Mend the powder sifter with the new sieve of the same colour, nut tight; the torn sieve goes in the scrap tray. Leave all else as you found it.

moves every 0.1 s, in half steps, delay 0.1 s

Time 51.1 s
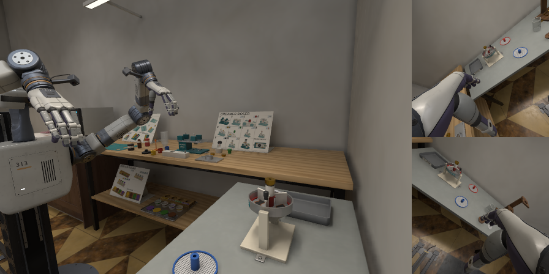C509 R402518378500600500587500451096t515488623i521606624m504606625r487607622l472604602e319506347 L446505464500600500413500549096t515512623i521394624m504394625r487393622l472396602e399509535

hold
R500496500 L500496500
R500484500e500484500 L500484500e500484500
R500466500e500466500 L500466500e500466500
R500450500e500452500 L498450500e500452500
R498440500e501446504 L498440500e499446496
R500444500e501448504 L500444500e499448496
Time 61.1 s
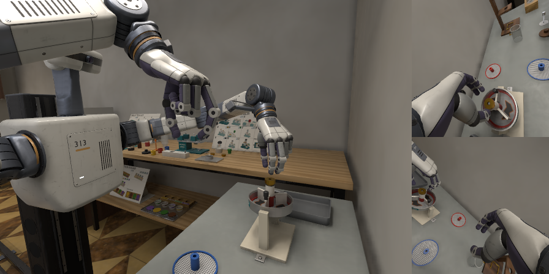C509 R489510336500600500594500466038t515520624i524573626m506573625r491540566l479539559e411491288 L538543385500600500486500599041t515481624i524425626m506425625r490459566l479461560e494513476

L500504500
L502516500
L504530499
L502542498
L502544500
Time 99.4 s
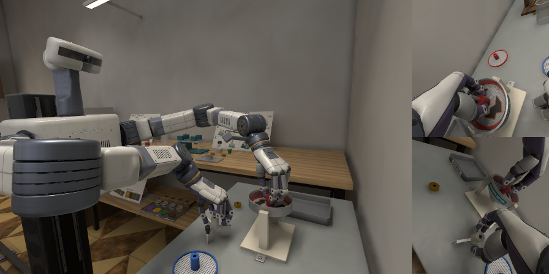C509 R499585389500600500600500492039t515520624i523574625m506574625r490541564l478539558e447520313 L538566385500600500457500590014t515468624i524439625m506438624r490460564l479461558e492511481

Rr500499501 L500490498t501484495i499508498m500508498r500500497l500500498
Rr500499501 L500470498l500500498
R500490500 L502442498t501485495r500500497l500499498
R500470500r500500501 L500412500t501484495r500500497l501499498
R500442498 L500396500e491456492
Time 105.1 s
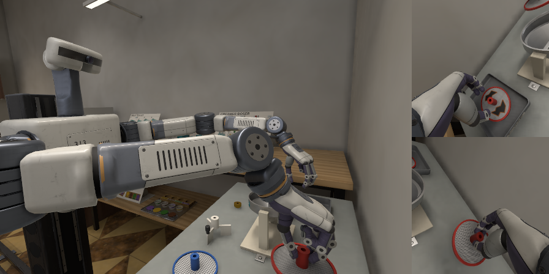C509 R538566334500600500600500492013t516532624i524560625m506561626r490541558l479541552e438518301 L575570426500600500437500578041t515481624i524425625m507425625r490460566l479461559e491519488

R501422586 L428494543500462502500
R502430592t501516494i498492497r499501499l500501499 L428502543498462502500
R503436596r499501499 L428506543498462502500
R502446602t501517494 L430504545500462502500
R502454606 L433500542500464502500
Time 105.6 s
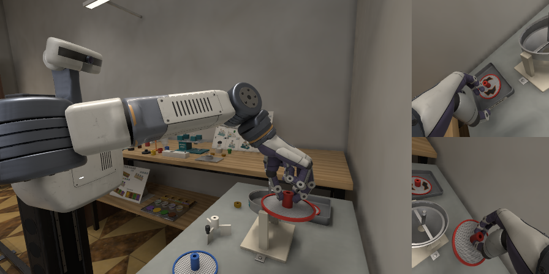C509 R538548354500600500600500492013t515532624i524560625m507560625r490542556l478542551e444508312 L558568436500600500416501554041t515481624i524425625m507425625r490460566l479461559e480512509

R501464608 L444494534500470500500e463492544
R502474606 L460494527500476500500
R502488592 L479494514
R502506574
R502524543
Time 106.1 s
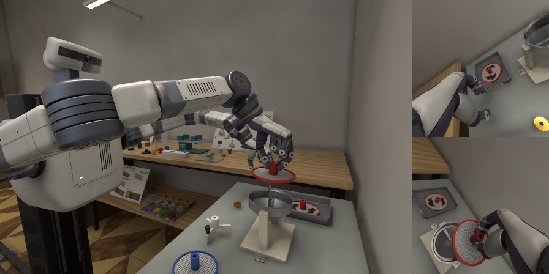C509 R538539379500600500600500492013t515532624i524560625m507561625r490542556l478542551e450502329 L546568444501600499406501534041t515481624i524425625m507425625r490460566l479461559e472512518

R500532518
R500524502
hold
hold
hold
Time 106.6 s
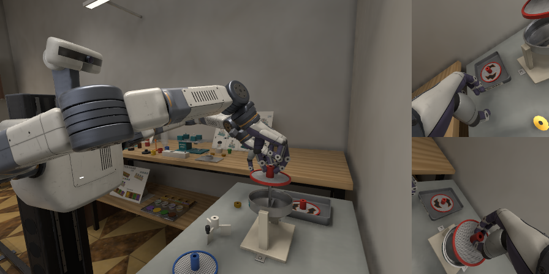C509 R539544385500600500600500492013t515532624i524560625m507561625r490542556l478542551e451504332 L546567444500600500406500534041t515481624i524425625m507425625r490460566l479461559e472512518

R500502500
R502504500
R502508500
R502510500
R500514500
R500512500
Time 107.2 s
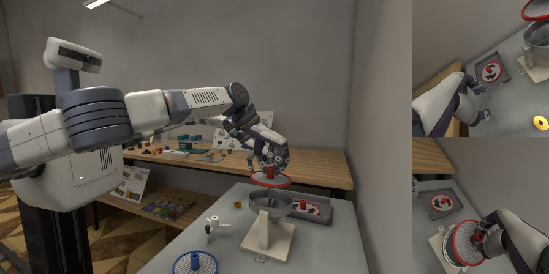C509 R539546385500600500600500492013t515532624i524560625m507561625r490542556l478542551e452504332 L546568444500600500406500534041t515481624i524425625m507425625r490460566l479461559e472512518

hold
hold
R498500500
hold
hold
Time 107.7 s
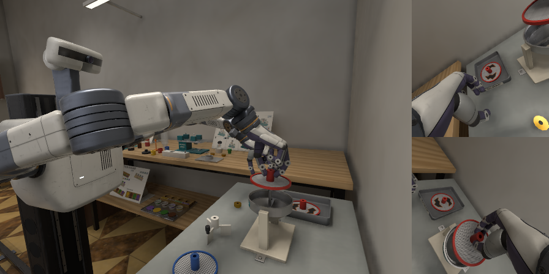C509 R539547385500600500600500492013t515532624i524560625m507561625r490542556l478542551e452505332 L546568444500600500406500534041t515481624i524425625m507425625r490460566l479461559e472512518

R500514500
R500530500
R500554500
R500566500
R500568500
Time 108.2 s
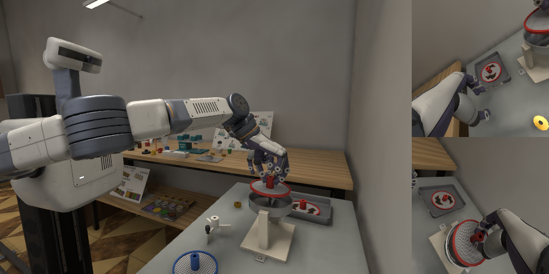C509 R539554385500600500600500492013t515532624i524560625m507561625r490542556l478542551e452507331 L546568444500600500406500534041t515481624i524425625m507425625r490460566l479461559e472512518

R500558500
R500544500
R500530500
R500516500
hold
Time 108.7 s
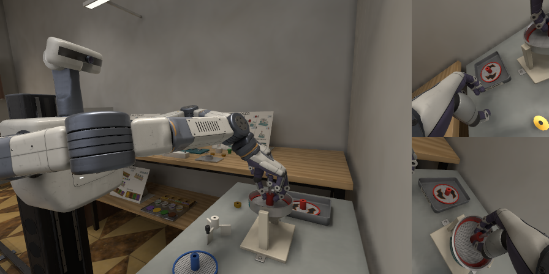C509 R539565385500600500600500492013t515532624i524560625m507560625r490542556l478542551e453513330 L546568444500600500406500534041t515481624i524425625m507425625r490460566l479461559e472512518

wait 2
R500500500t501509498i499496499m500495498
R500498500t500501500i500500501m500499500
Rt500498500i500502500m500502500
R500494500t500496500i500504500m500504500
R500480500t500490499i500511499m500512499r500499502l500499501
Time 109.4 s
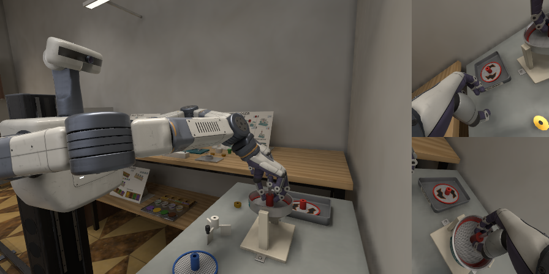C509 R539565385500600500600500492017t515530624i524561625m507562626r490542556l478542551e453513330 L546568444500600500406500534041t515481624i524425625m507425625r490460566l479461559e472512518

R500460500t500489500i500512500m500513500r501497503l501497503
R500434500t500494500i500508500m500508500r500498506l500499504
R500414500r500499504l500499503
R498404502i500501500r500500503l500501504
R491410502r500500502l501499504
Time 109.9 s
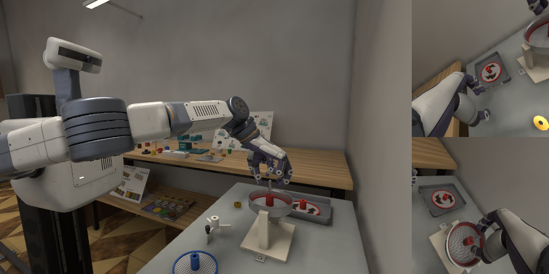C509 R539552385500600500600500492038t515520624i524573625m507574625r490540561l478540555e452508330 L546568444500600500406500534041t515481624i524425625m507425625r490460566l479461559e472512518

R473436503r500500502l501499504
R452472505r500500502
R430514505r500500502
R417544508r500500502
R413564509
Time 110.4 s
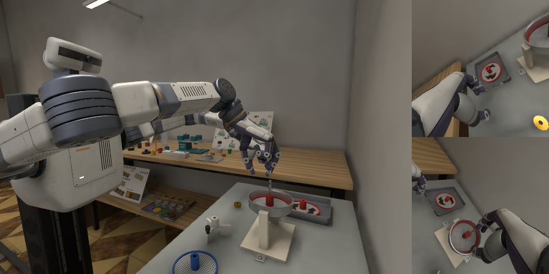C509 R528543386500600500600500492038t515521624i524573625m507573625r490540565l479539559e449501327 L546568444500600500406500534041t515481624i524425625m507425625r490460566l479461559e472512518

R415572510
R415578508
R417582508
R425578508
R435572508
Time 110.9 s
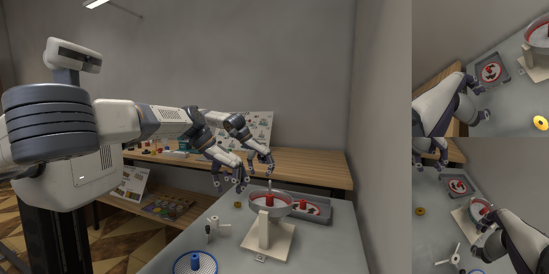C509 R508561388500600500600500492038t515521624i524573625m507573625r490540565l479539559e445505316 L546567444500600500406500534041t515481624i524425625m507425625r490460566l479461559e472512518

R450558504
R467542504
R483522503
hold
hold
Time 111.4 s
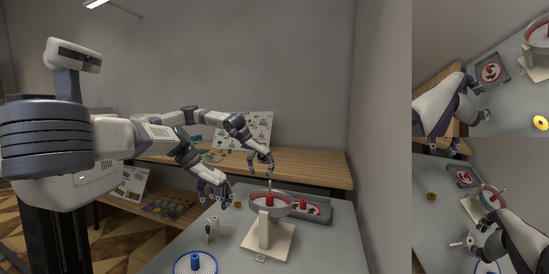C509 R499572389500600500600500492038t515521624i524573625m507573625r490540565l479539559e445509313 L546568444500600500406500534041t515481624i524425625m507425625r490460566l479461559e472512518

R500500500
hold
R500508500e500498500
R500526500e502506500
R498544500
R498558500
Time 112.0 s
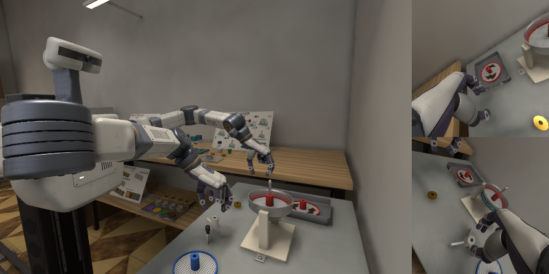C509 R499575389500600500600500492038t515521624i524573625m507573625r490540565l479539559e445510314 L546568444500600500406500534041t515481624i524425625m507425625r490460566l479461559e472511518

R500552500t500511500i500489500m500488500
R500540500
R500522500t500511500i500488500m500488500
Rt500503500i500495500
Ri500499499m500498499
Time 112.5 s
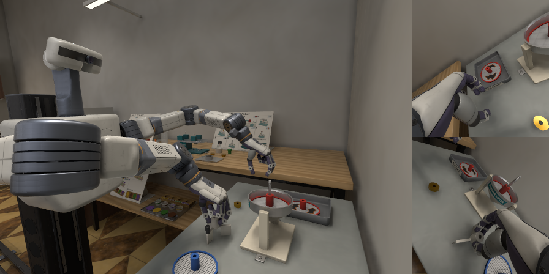C509 R499584389500600500600500492018t515530624i524563626m507562626r490540565l479539559e447515314 L546567444500600500406500534041t515481624i524425625m507425625r490460566l479461559e472512518

Rt501508497i499497498m499496497r500501499l500500499
Rt502516495i498494498m499493497r500500497l501500497
R500498500t502517494i498493498m499492497
R500482500t501517495i499492498m500492497r500500497
R502462500t501514496m500493497r500500497l501500497
R506434499t500510497i499494498m500494498
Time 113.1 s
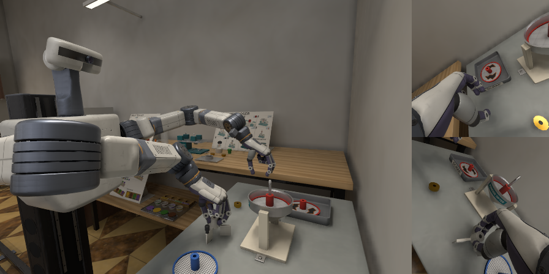C509 R498584389500600500600500492015t515532624i523562625m506561625r490540562l479539557e447515314 L546568444500600500406500534041t515481624i524425625m507425625r490460566l479461559e472512518

R511412498r500500497 L498500500500498500500
R519396498r500501497l500500498 L489506496500494500500
R525390497t501511497 L474516489500488500500
R535388497 L457530479500478500500
R545392497r499501498l500501499 L444538473500472500500
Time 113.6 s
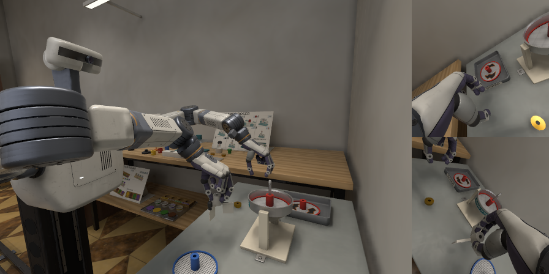C509 R502563389500600500600500492016t515531624i523562625m506561625r490540558l479539553e444504314 L544569443500600500405500530041t515481624i524425625m507425625r490460566l479461559e472512518

R556398495 L435544467502466500500
R565406492 L433546466500464502500
R575412490r500501499l500501499 L433546466500466502500
R583422492 L438544472500468500500e527498465
R596434490 L450534476500474500500
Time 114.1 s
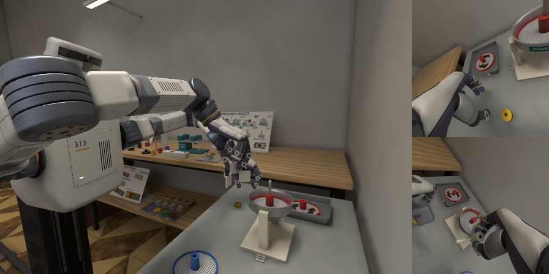C509 R515540387499600500600501492016t515531624i523562625m506561625r490541557l478540552e444496320 L530579436500600500400500504041t515481624i524425625m507425625r490460566l479461559e476513514

R598454491t501513496i499494498r500501499l500501499 L465524483500482500500
R590488489t501515495i499493498m500493497 L482514490500490502500
R571522493t501517495i499492498m500492497l500501500
R542556496
R517576497
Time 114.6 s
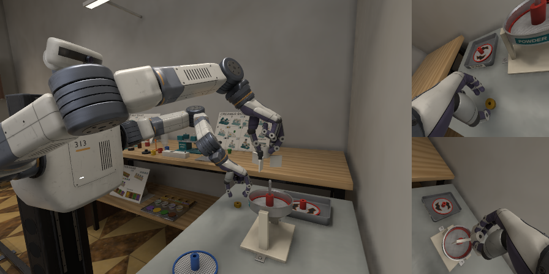C509 R536531385499600500600501492015t515531624i524562625m506561625r490543555l478542551e450497333 L522584432500600500400500491041t515481624i524425625m507425625r490460566l479461559e480513509

R502574498m500491496
R500556498
R500528500
R500512502
hold
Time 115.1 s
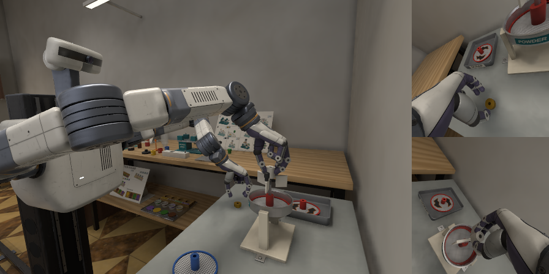C509 R539545385500600500600500492015t515532624i524562625m506561625r490543556l478542551e451504332 L522584432500600500400500491041t515481624i524425625m507425625r490460566l479461559e480513509

hold
hold
R500502500
R500504498
R500508498
R500510498
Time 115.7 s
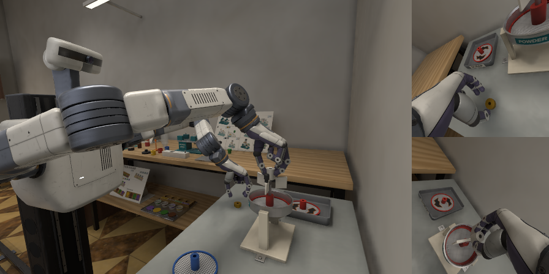C509 R539546385500600500600500492015t515532624i524562625m506561625r490543556l478542551e451504332 L522584432500600500400500491041t515481624i524425625m507425625r490460566l479461559e480513509

R500512500
R500512500
hold
hold
hold
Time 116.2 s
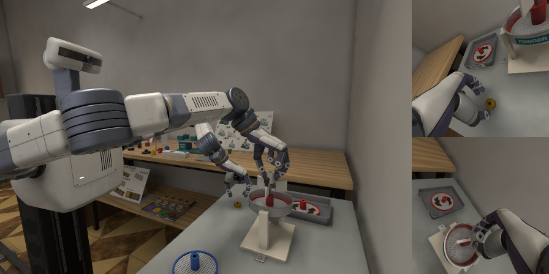C509 R539549385500600500600500492015t515532624i524562625m506561625r490543556l478542551e452505331 L522584432500600500400500491041t515481624i524425625m507425625r490460566l479461559e480513509

R500512500
R500526500
R500540500
R500544500 L500500500
R500538500
R500526500
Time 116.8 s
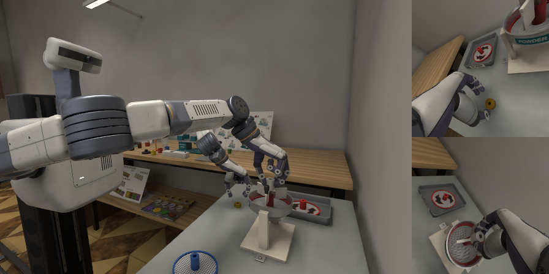C509 R539555385500600500600500492015t515532624i524562625m506561625r490543556l478542551e452508330 L522584432500600500400500491041t515481624i524425625m507425625r490460566l479461559e480513509

R500514500
hold
hold
Rt501508498i499496499m500496499 L500514498
Rt500499500i500499500m500499500 L498530498
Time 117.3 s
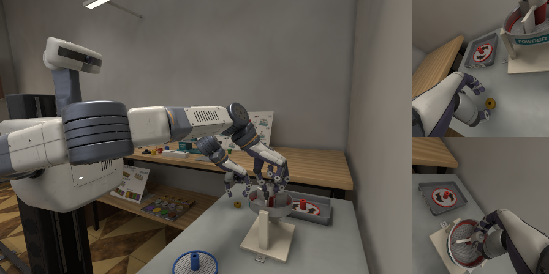C509 R539558385500600500600500492015t515531624i524562625m506561625r490543556l478542551e452509330 L522584432500600500400500491041t515481624i524425625m507425625r490460566l479461559e480513509

Rt500498500i500502500m500502500 L498544498
Rt500496500i500504500m500504500 L500546500
Rt500490500i500511500m500513500r500499502l500499501 L500538500
Rt500490500i500511500m500513500r500498506l501498505 L500522500t500494500i500506500m500506500
Rt500494500i500507500m500508500r500499504l500499503 L500510500t500488500i500512500m500513500
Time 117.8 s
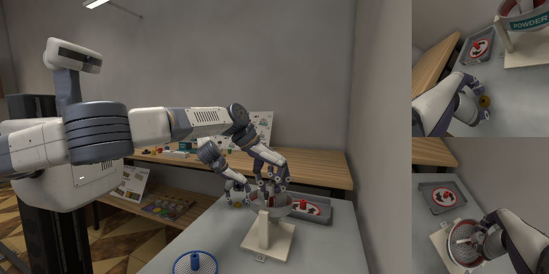C509 R539559385500600500600500492025t515526624i524566625m506566625r490542556l478542551e452510330 L522593432500600500400500491041t515481624i524425625m507425625r490460566l479461559e482517507

Rm500501500r500499503l501498506 L500504500t500488500i500512500
Rm500499500r500499505 Lt500499500i499501500m500501500
Lt501494498i499502499m499502498r500499499l500499499
Rr500500504l500500502 Lt501486496i499505498m499506497r500500497l500500498
Lt502482495i499508498m499508497l501500497
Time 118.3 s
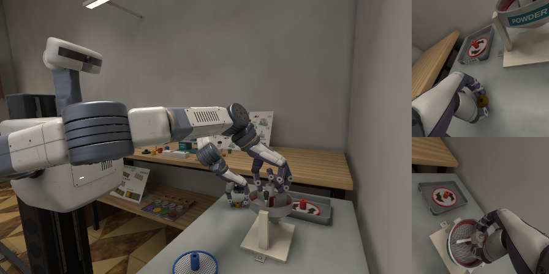C509 R539559385500600500600500492039t515520624i524574625m506574625r490540564l479539558e452510330 L522594432500600500400500491025t515473624i523433626m507434626r490460566l479461559e482517507

Rr500500501 Lt501487497i499507498m500506498r500500497l501500497
R500488500 Lt500490497m500506498r500500497
R500472500 Lr500500497l500500498
R498444500 Lr500500497l500500498
R498418498 L500500500l500499498
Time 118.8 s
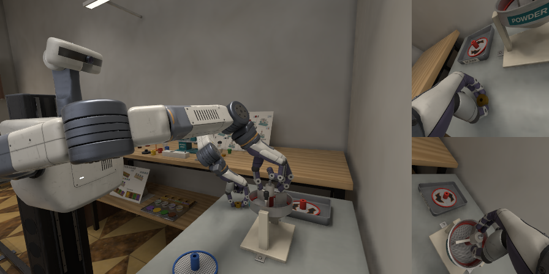C509 R539556385500600500600500492039t515520624i524574625m506574625r490540566l478539559e452509330 L522594432500600500400500491022t515471624i524435625m506435625r490460561l479461555e482517507

R486402487 L500490500500496500500r500499497l500499498
R467402469 L500474500500490500500e501482494
R443422446 L501452496500482500500l500499498
R427446427 L502434492502472500500r499499499
R416474418 L503424484502464500500
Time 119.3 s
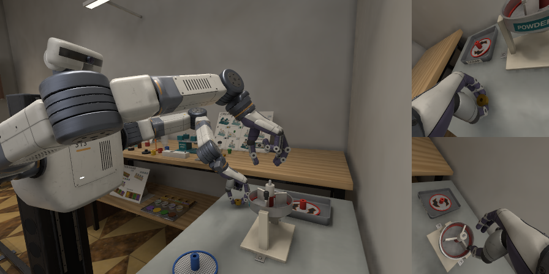C509 R533536380500600500600500492039t515520624i524574625m506574625r490540566l478539559e447498325 L522590432500600499401500485022t515472624i523435625m506435625r491459557l479460552e482515506

R413490416 L506424481502460500500t500488497r499499499l500499499
R413500416 L509424475500458500500t500486496i499507498m500507497r500499499e519458447
R411506413 L510426471500458500500t500484496i499508498m500508497r500498499e518456440
R411512413 L513428464500460500500t501483495
R411514413 L514434460502460500500
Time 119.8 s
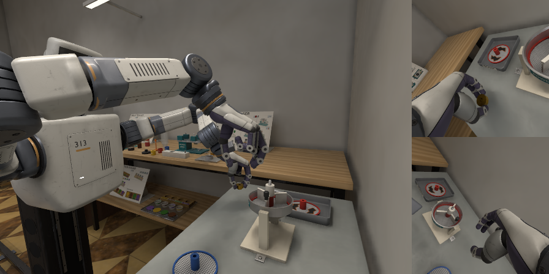C509 R513533360501600500600499492039t515520624i524574625m506574625r490540566l478539559e432497301 L523572427500600499411500454021t515471624i524435625m506435625r490458556l478458551e486506496

R413512416 L517438454502460500500i499508498
R412512418 L517442452500460500500e510456416
R414508418 L518444449500460500500e502442409
R417504423 L519444445500460500500e493436403
R430500433 L520450441500460500500e492448396
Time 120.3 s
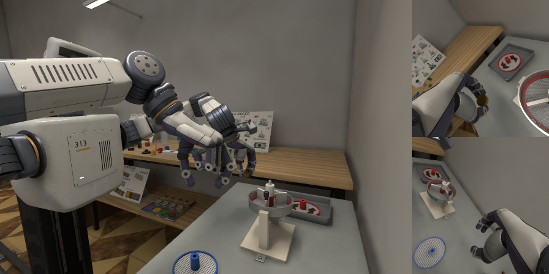C509 R492536340500600500600500492039t515520624i524574625m506574625r490540566l478539559e410502282 L527557417500600500431500428021t515471624i524435625m506435625r490457556l478458551e489496478

R448498451 L522454439500460500500e488460396
R469498470 L525460438500460500500e490478394
R486498487 L525464436500460500500e485486389
R497500495 L525470434502460500500e482498382
L526474430500460498500e481516378
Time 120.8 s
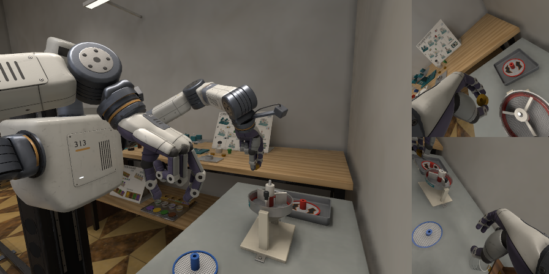C509 R481535329500600500600500492039t515520624i524574625m506574625r490540566l478539559e396505276 L532547402499600500459499409021t515471624i524435625m506435625r490457556l478458551e487488453

L524484431500462498500
R500500500 L523498435500462500500e476556375
L518514451500470500500e473554391
L510526469498480498500e484540434
L504526489e500524480
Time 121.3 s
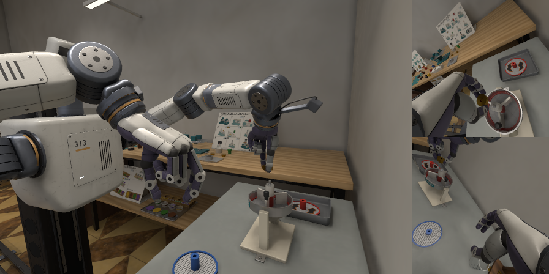C509 R481535329500600500600500492039t515520624i524574625m506574625r490540566l478539559e396505276 L538544386499600500489500401021t515471624i524435625m506435625r490457556l478458551e481497423

L504516501
hold
hold
L498500500
hold
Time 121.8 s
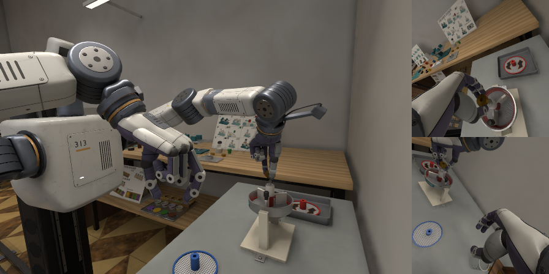C509 R481535329500600500600500492039t515520624i524574625m506574625r490540566l478539559e396505276 L539548385500600500492500400021t515471624i524435625m506435625r490457556l478458551e481500421

hold
hold
L502502498
L504506499
L504512499
